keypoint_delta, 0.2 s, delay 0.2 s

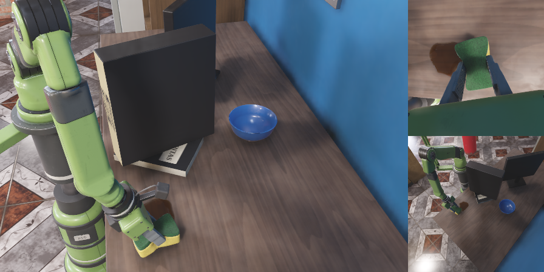R -105 706 515, 37 91 19, 44 0 -90, 42. Camera 740, 0 64 77, 100 0 0

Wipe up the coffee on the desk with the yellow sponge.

R496507506502500495498499503
